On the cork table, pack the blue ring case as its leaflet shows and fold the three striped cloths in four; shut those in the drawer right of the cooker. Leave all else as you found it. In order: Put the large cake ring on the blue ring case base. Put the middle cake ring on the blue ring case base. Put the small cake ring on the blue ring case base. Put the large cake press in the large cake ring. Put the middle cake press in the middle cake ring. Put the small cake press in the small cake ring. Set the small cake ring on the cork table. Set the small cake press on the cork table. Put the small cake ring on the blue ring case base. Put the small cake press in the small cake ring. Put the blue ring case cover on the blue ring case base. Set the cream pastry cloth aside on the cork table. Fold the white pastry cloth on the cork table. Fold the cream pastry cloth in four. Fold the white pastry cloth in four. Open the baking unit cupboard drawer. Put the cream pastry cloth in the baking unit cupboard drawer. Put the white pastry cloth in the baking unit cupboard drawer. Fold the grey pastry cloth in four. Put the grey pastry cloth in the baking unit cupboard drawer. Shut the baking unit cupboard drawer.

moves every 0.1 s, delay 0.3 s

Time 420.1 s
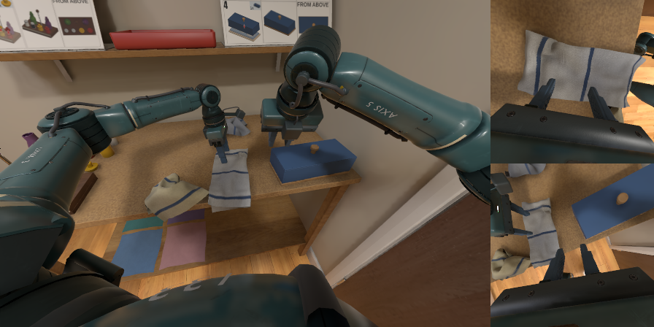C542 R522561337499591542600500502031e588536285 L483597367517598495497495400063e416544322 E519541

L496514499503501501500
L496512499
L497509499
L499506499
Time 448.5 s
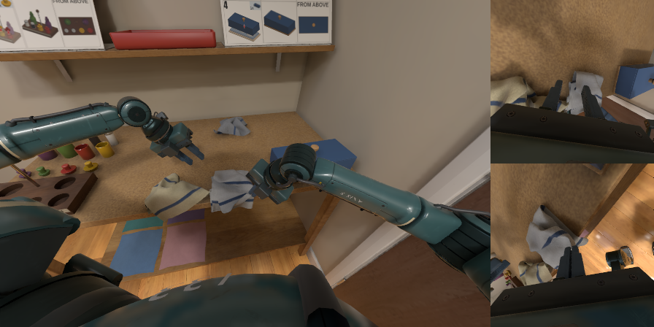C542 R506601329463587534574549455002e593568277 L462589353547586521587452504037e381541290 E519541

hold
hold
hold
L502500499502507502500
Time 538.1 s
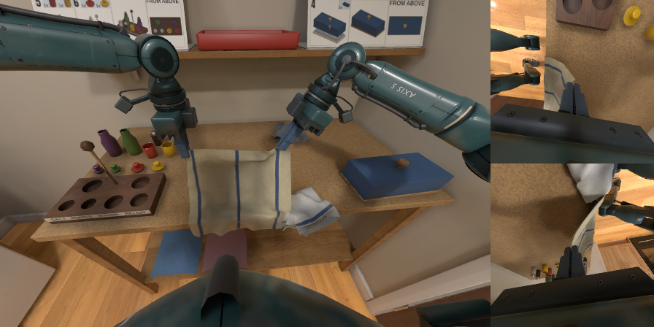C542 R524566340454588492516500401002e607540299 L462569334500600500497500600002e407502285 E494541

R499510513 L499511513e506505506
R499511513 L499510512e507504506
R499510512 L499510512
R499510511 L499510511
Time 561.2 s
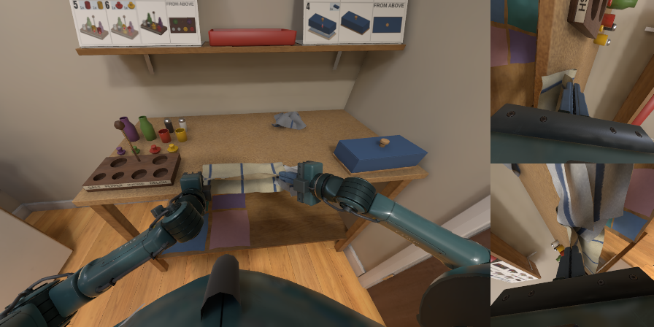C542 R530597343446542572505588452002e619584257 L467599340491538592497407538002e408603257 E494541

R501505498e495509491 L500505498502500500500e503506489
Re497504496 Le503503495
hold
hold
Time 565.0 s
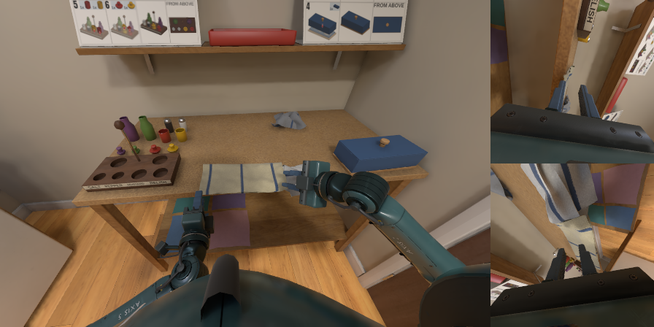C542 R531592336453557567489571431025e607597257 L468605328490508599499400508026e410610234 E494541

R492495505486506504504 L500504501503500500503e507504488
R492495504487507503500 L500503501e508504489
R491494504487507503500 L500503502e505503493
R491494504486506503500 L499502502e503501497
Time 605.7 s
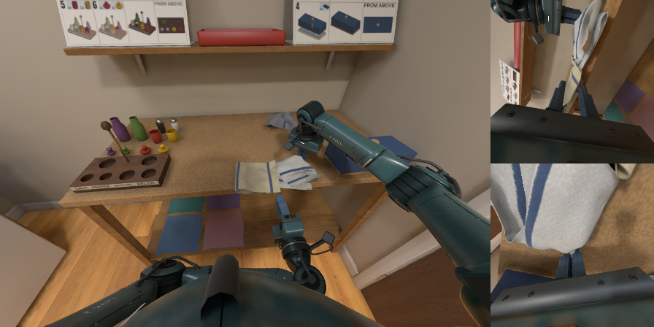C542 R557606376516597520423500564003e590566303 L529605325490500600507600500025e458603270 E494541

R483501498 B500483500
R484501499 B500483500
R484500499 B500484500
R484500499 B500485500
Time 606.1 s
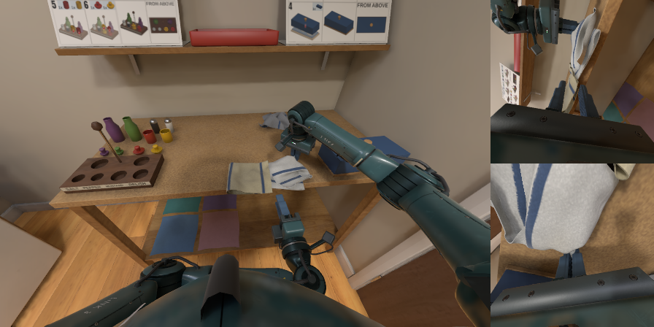C542 R549606375517597520423500564003e586567306 L529605325490500600507600500025e459603270 E494541

R485500499 B500485500
R487500499 B500485500
R487500498 B500487501
R488500498 B500488501
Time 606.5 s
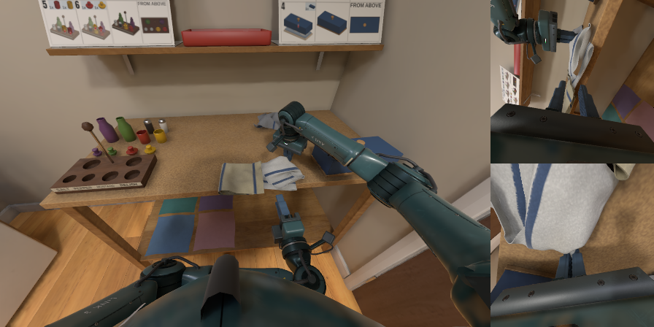C542 R543606374517597520423500564003e582567307 L529605325490500600507600500025e458603270 E494541

R489500499 B500490500
R491500500 B500491500
R493500500 B500492500
R494500499 B500494500
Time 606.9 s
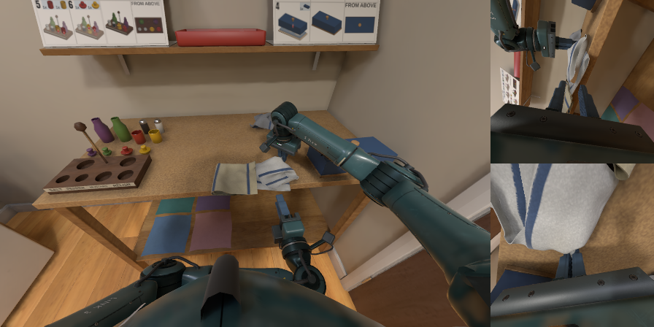C542 R537606374517597520423500564003e579567308 L529605325490500600507600500025e459603270 E494541

R496500499 B500496500
L500500500
B500499500
hold
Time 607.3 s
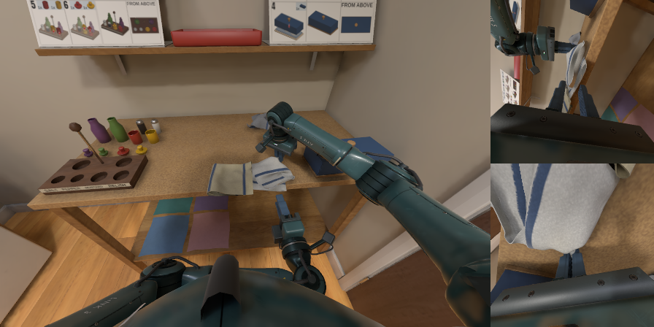C542 R534606373516597520423500564003e577567309 L529605325490500600507600500025e459603270 E494541

hold
hold
R500500500 L501502505500500501500
L503504510500500502497
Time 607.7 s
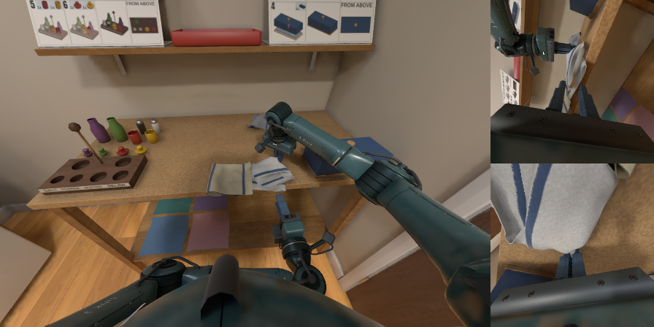C542 R534606373516597520423500564003e577567309 L529605325490500600507600500025e459603270 E494541

L504505512500500502500
L504505511499500502500
L503506511499500503500
L503506512
L503505512500500502500
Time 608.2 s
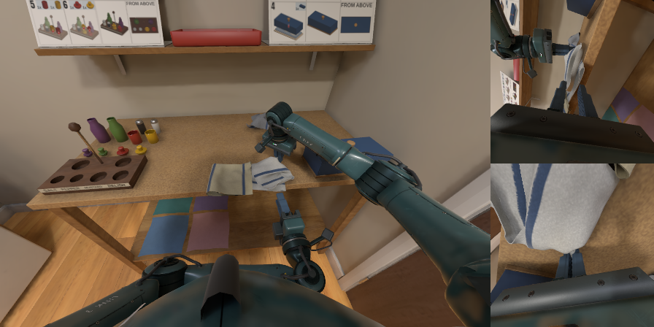C542 R534606373517597520423500564003e577567309 L530606329490500600505600501022e460602271 E494541

L503503511500500502500
L502503510
L500502510
L500501510
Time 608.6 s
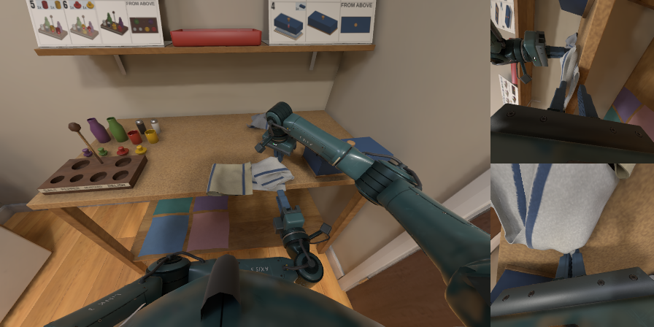C542 R534606373517597520423500564003e577567309 L531609334490500600501600500022e462601272 E494541

L499500510500500500497
L499500509
L499500508
L500500505
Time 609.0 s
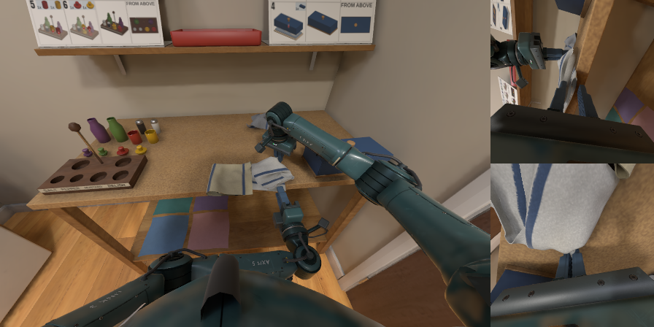C542 R534606373516597520423500564003e577567309 L531609338490500599500600500022e463600273 E494541

L500500503
hold
hold
hold
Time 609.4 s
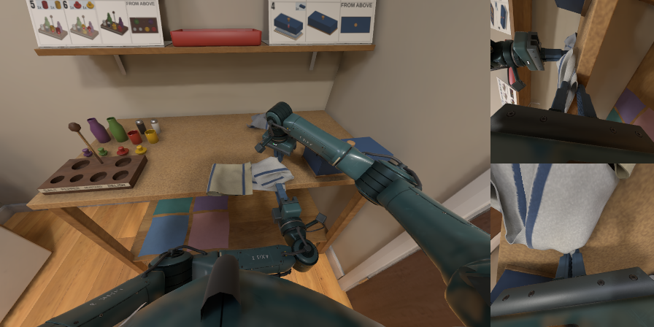C542 R534606373516597520423500564003e577567309 L531609341490500599500600500019e463599274 E494541

L500500499500500501493
L500500498500500501489
L500499498
L500499498500500500497
hold
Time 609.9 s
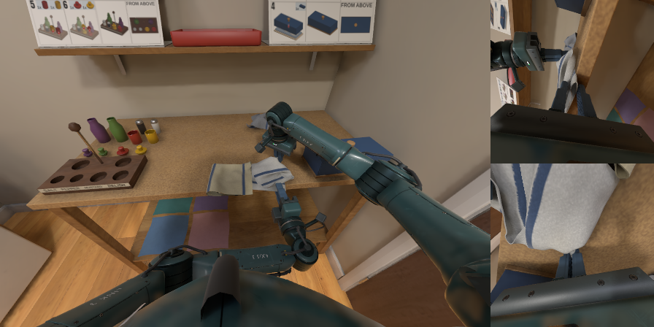C542 R534606373516597520423500564003e577567309 L531609341490500599500600500012e463599274 E494541

L500500500500500500505
L500500500500500500495
hold
hold
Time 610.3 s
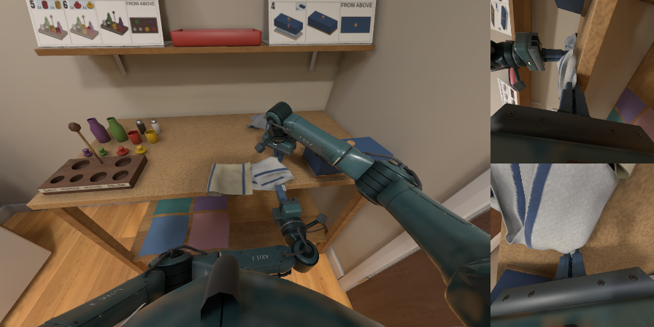C542 R534606373516597520423500564003e577567309 L531609341490500599500600500003e463599274 E494541

hold
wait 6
L503500500500502500500
L506500501500503500500
L508500501500503500500
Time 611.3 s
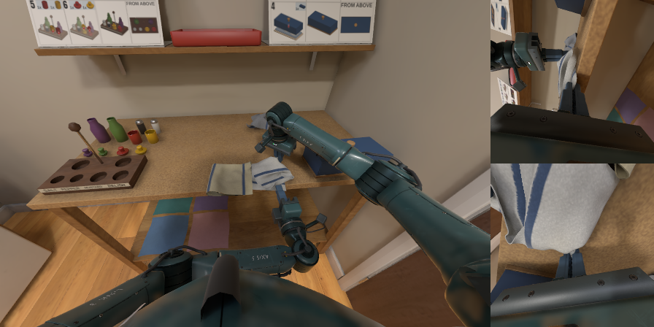C542 R534606373516597520423500564003e577567309 L531609341490500599500600500002e463599274 E494541

L508499501500504500500
L508499501500504500500
L507500501500503500500
L508499501500503500500
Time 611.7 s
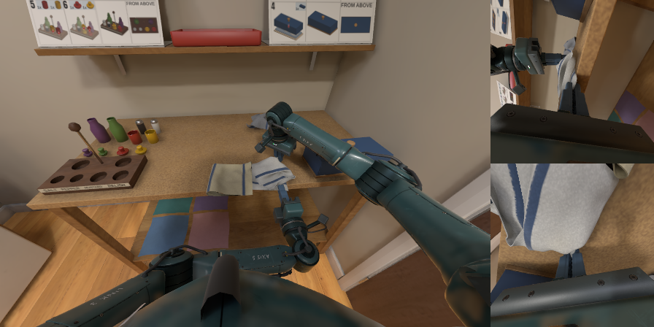C542 R534606373516597520423500564003e577567309 L534609341495500600500600500002e463599274 E494541

L507499501500504500500
L507499501500504500500
L507500501500503500500
L508500501500503499500
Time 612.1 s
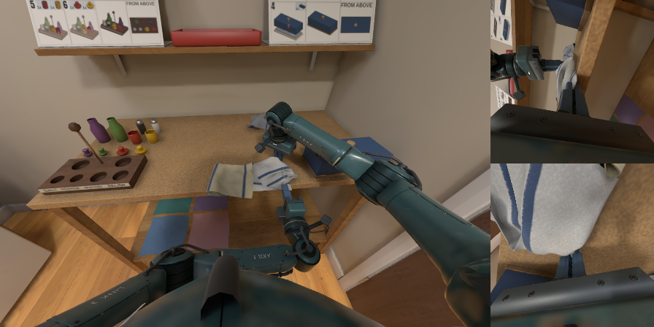C542 R534606373517597520423500564003e577567309 L537609341500500600500600500002e464598275 E494541

L508500501500504500500
L507500501500504500500
L506500500500504500500
L504500500e500497504
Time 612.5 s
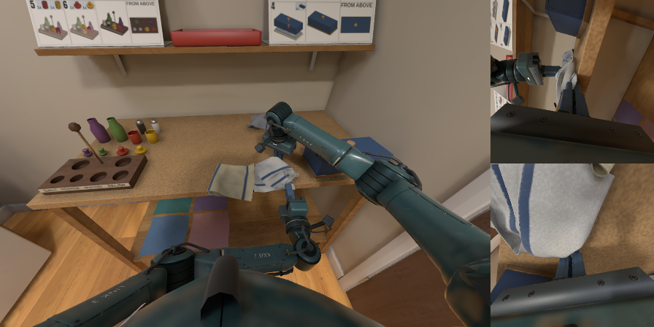C542 R534606373517597520423500564003e577567309 L540608342505500600500600500002e464598275 E494541

hold
hold
hold
hold
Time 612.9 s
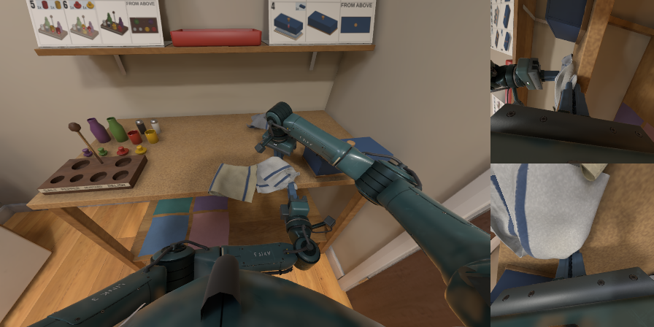C542 R534606373517597520423500564003e577567309 L542609342508500600500600500002e464597276 E494541

L501500500500500500510
L501500500500500500506
hold
hold
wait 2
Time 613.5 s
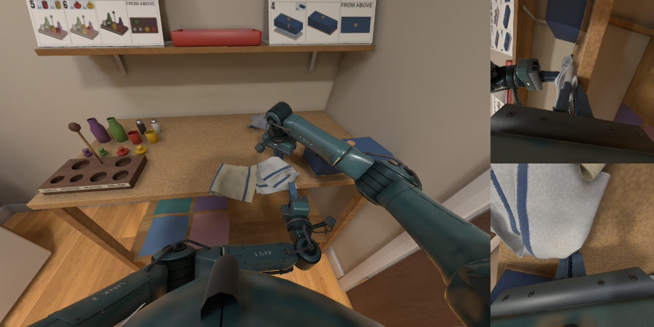C542 R534606373516597520423500564003e577567309 L542608342508500600500600500012e464597276 E494541

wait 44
L500500499500500500507
L499499498
L499499496500500500509
L498499493
L498499491500500500504
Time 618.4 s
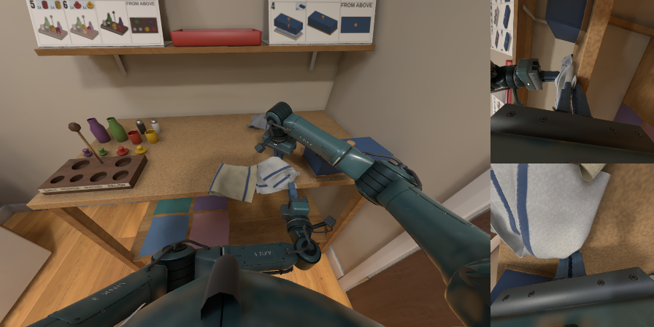C542 R534606373517597520423500564003e577567309 L542608342508500600500600500013e464597276 E494541

L498499489
L498499489500500500504
L498499490
L498499492
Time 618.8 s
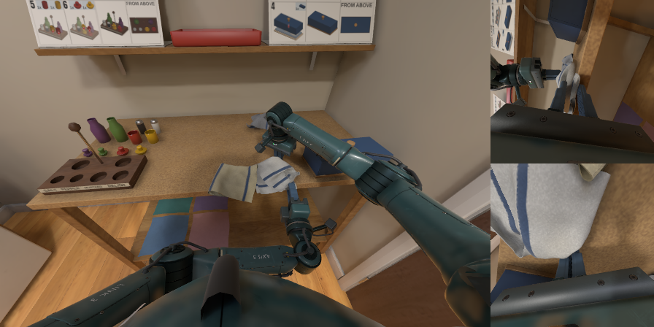C542 R534606373516597520423500564003e577567309 L541608339508500600500600500021e463598275 E494541

L498500495
L499500497
hold
hold
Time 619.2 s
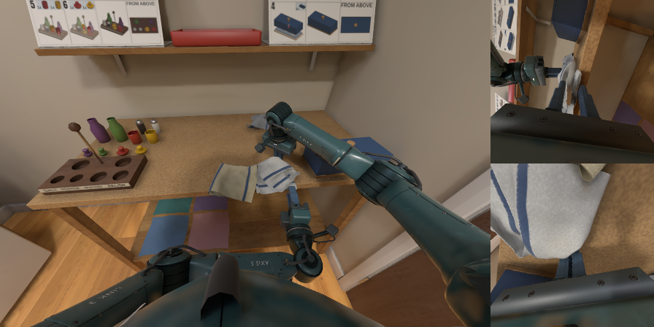C542 R534606373517597520423500564003e577567309 L541608335508500600500600500025e462599274 E494541

hold
L498499497500498500500
L496498493500496500500
L495498491500495500500
L494499493500495500497
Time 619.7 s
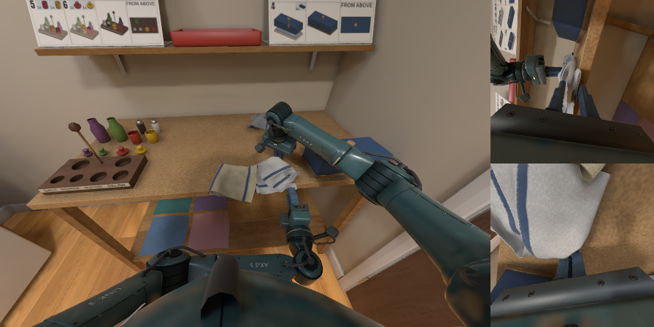C542 R534606373517597520423500564003e577567309 L540608334508500600500600500025e461600274 E494541

L492498496
L491498499
L490498501
L491498502
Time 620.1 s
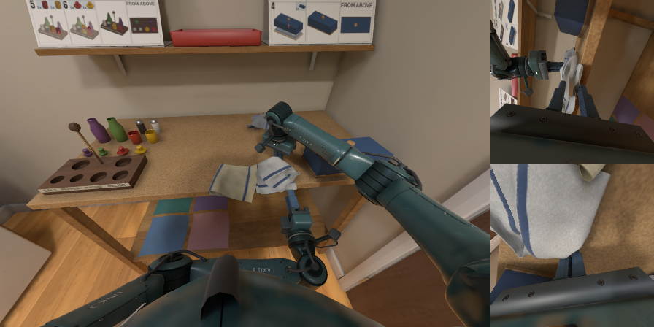C542 R534606373517597520423500564003e577567309 L538607331501500600500600500022e462601272 E494541

L491498502
L492498501
L494499501
hold
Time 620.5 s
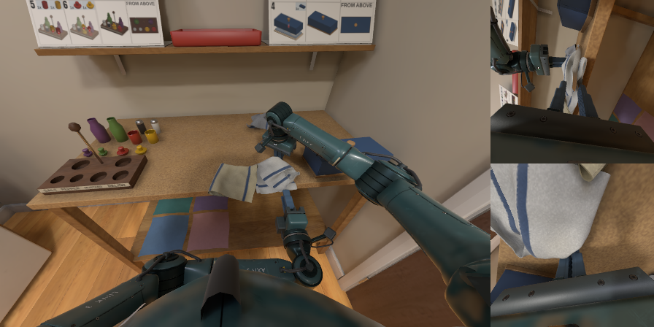C542 R534606373516597520423500564003e577567309 L534606331501500600500600500022e458601273 E494541

L499500500
hold
hold
L500500500
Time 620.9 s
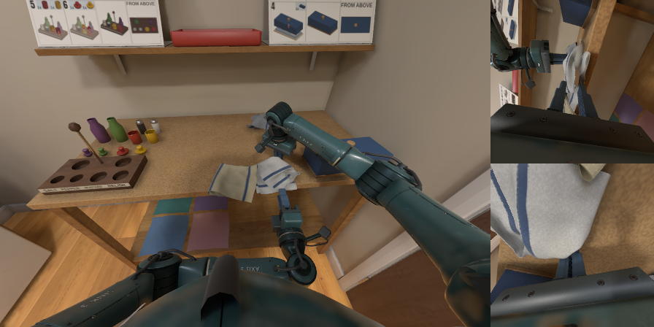C542 R534606373517597520423500564003e577567309 L532605332501500600500600500022e456602273 E494541

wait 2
L500500504
L500500508500500500497
L500499510
L500499509
L500500508e500496506
L500500507500500500492
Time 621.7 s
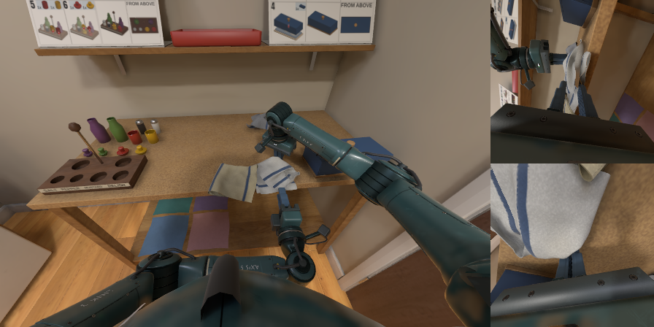C542 R534606373517597520423500564003e577567309 L532606333501500600500600500020e456601274 E494541

L500500505
L500501503
hold
hold
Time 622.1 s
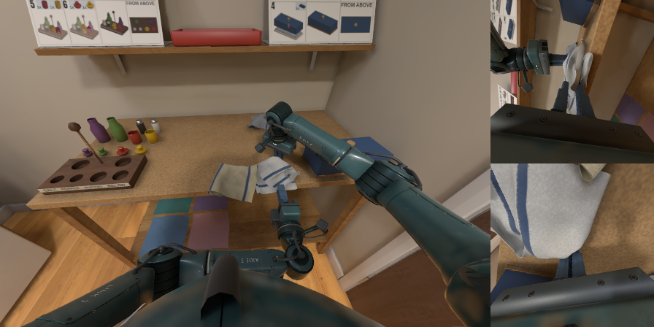C542 R534606373517597520423500564003e577567309 L532605337501500600500600500011e456600276 E494541

L499500500500500500496
hold
L500501500
hold
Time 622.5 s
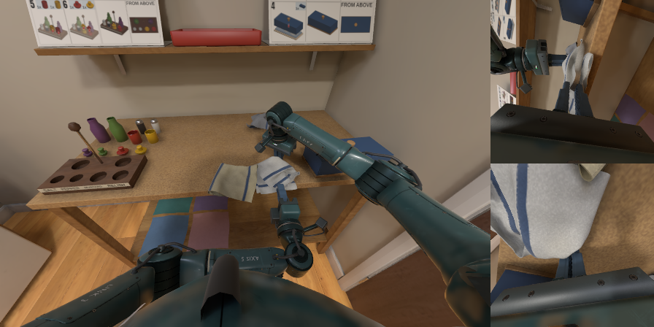C542 R534606373517597520423500564003e577567309 L532605338501500600500600500011e457600276 E494541

hold
L500500500500500500495
hold
L500501500
hold
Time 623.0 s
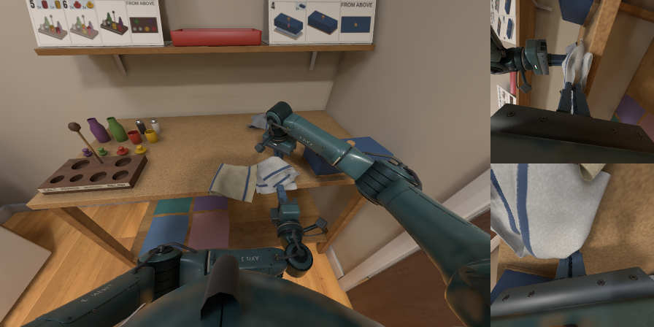C542 R534606373517597520423500564003e577567309 L532606338501500600500600500002e457600276 E494541

hold
hold
hold
hold
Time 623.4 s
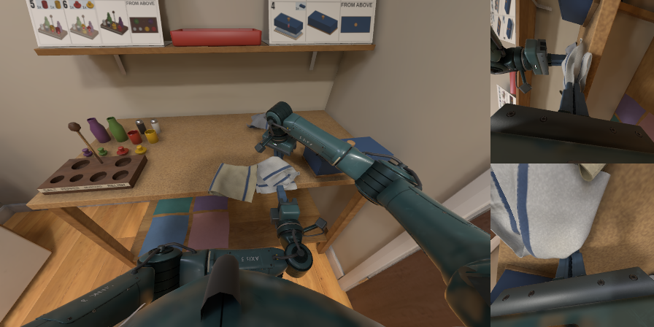C542 R534606373517597520423500564003e577567309 L532606338501500600500600500001e457600276 E494541

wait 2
L497499499500502500500
L493497497500504500500
L492497496500506500500
L492497497500506500500
L492497497501505500500
L492497497501505500500
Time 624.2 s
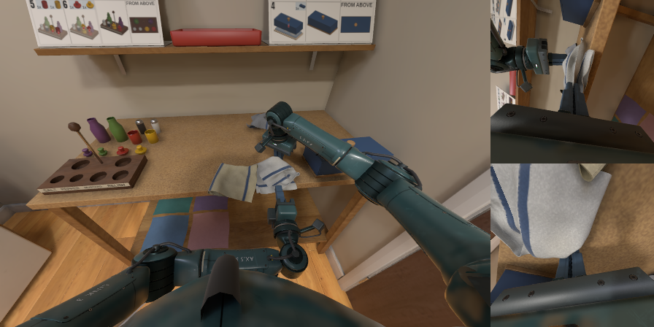C542 R534606373516597520423500564003e577567309 L529605336506500600500600500001e451600276 E494541

L493497496500505500500
L492497496500505500500
L492498497500505500500
L492499499500505500500
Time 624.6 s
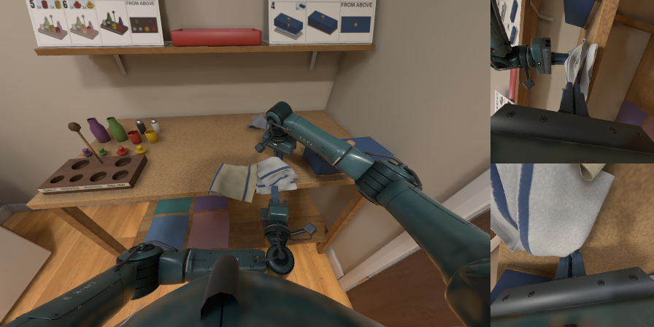C542 R534606373516597520423500564003e577567309 L526604335514500599500600500001e443600277 E494541

L493500500500505500500
L493500500500505500500
L492500500501506500500
L492500499501506500500
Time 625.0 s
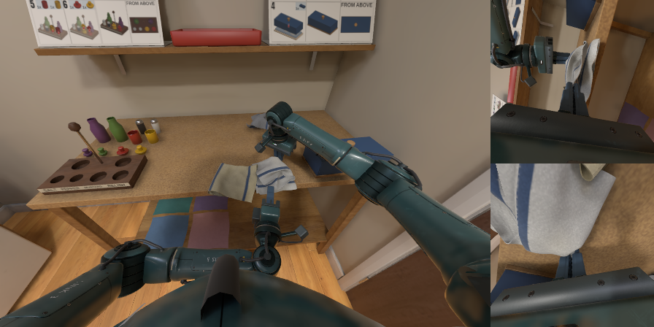C542 R534606373516597520423500564003e577567309 L523603334520500598500600500001e438599278 E494541

L492500499500505500500
L493500500500505500500e484492503
L493500500500505500500
L494500500500505500500
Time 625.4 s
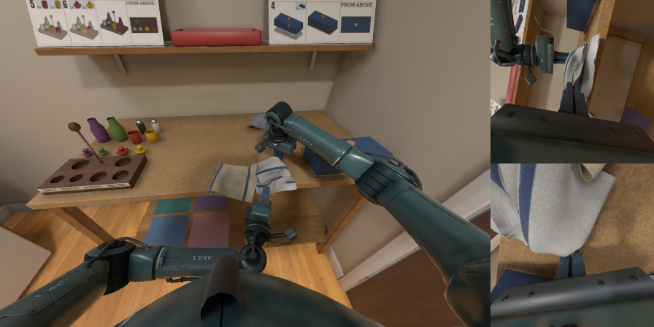C542 R534606373516597520423500564003e577567309 L519604334529500596500600500001e429597278 E494541

L496500499
L497499500
hold
hold
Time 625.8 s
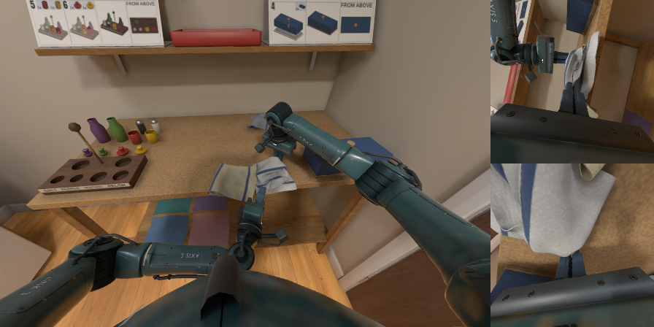C542 R534606373516597520423500564003e577567309 L517604334535500594500600500001e424595279 E494541

hold
R500501500 L501501501
R500502500 L503502503
R500502500 L503502503
R500502500500500500510 L503501503500500500510
R500502500500500500507 L502500502500500500506
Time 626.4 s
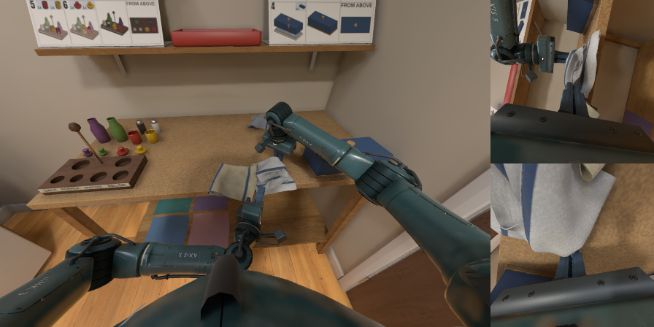C542 R534607373516597520423500564003e577567309 L517604334535500594500600500001e423595279 E494541

R500501500500500500510 L501499501500500500506
hold
R500500500500500500516 L500499500500500500505
L500499499
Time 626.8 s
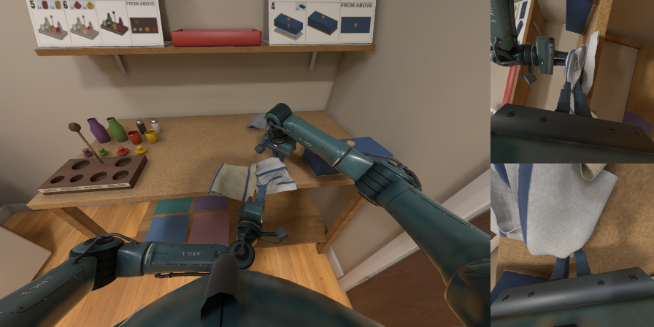C542 R534607373516597520423500564010e577568309 L518605335535500594500600500006e424595279 E494541

R501499501500500500510 L499499497
R502499502 L497500494
R503498503500500500508 L496501491500500500504
R503498504 L496501489
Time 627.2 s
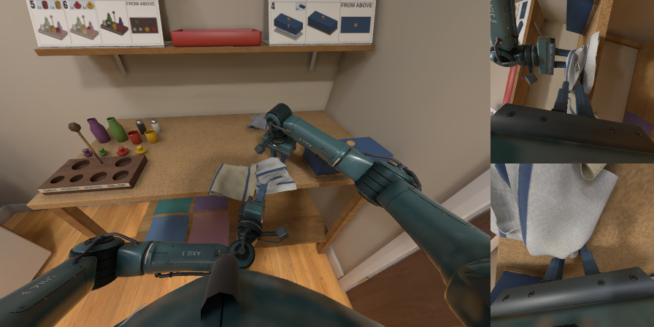C542 R534607373516597520423500564030e577568309 L518604335535500594500600500014e424595279 E494541

R503497504500500500508 L496501488
R503496504 L495501487
R503494503 L495500487500500500503
R502490503 L496499487
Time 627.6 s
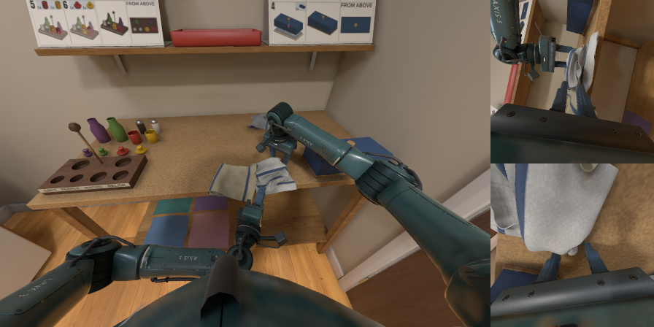C542 R535607375517597520423500564047e577567309 L516604332535500594500600500018e423595278 E494541

R502487502 L495499487e495500498
R501484501 L495499488
R501482501 L496498490
R500480500 L498499493
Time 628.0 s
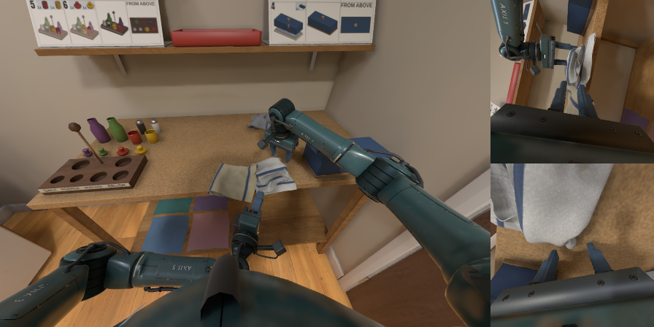C542 R536603376516597520423500564055e577565310 L514604325535500594500600500021e420597275 E494541

R499479499e501486504 L499499496
R497477497e503482504
R496475495e503480504
R495475494e503480503
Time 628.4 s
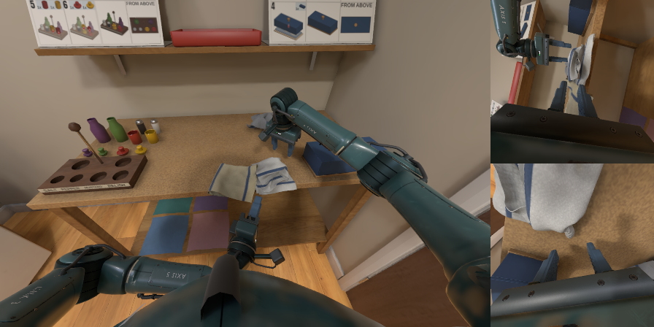C542 R537595376516597520423500564055e577560311 L513604322535500594500600500021e419597274 E494541

R495478494e503479503
R497484496e502484502
R498490498e501490501
R499496499e501496500
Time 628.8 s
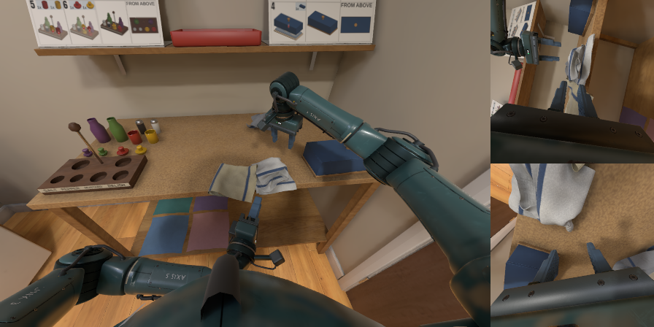C542 R535585374517596520423500564055e578552313 L513603321535500594500600500021e419597274 E494541

Re501497500
hold
hold
hold
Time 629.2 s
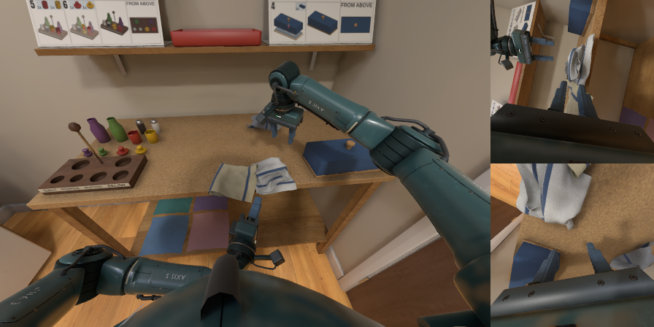C542 R534581373517596520423500564055e579549313 L513603321535500594500600500021e419597274 E494541

hold
R502503494499494500497 L501498505495501502497
R503506488498487500495e517498495 L502495511490502504493
R504507486498485501500e521499493 L503494514489503505500
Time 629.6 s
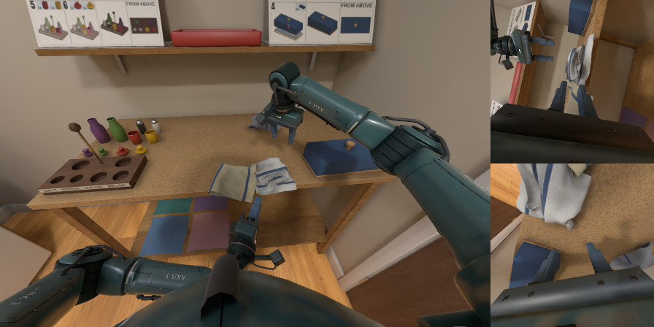C542 R534582373517597520423500564055e579549313 L513604321535500594500600500021e419597274 E494541

R504507486499485501497e519502493 L503494514489503505497
R503508486498485501500 L503494514488502505500
R504508486498485500497 L504494513488502505497
R504507485498485500500 L504495512488502505500
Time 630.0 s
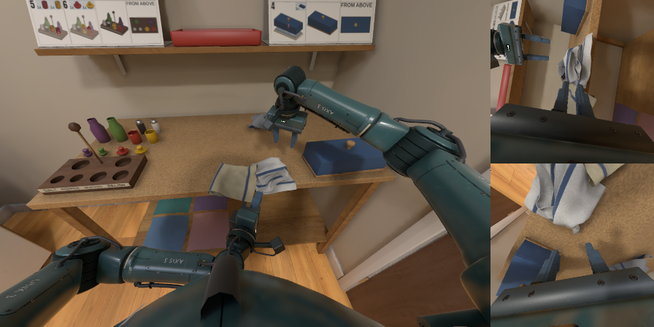C542 R536584369513597521413501550047e584548311 L513602326537514592494599487011e418594277 E494541

R504507485498485501500 L503494512488503504500
R503507486498485501500 L503494512488503504500
R504507486498485500495 L503494513488502505493
R504507486499485500500 L503495512488502505500e505480516
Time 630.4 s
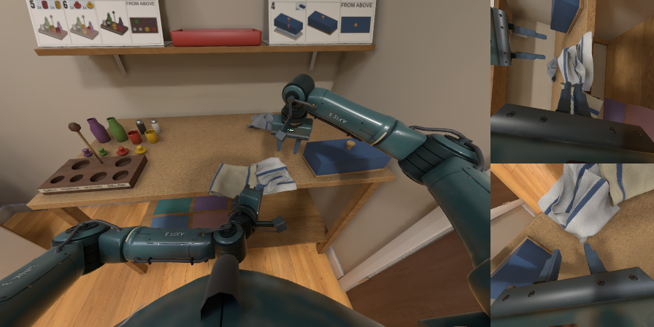C542 R537587363507598521404501529044e592550308 L515599331538532587486595471006e419588283 E494541

R504508485498485501497 L503497510489502504500
R503508486498485501500 L503498509493502503500
R502507489498486500500 L502499510
R501508491499491500500 L502501510
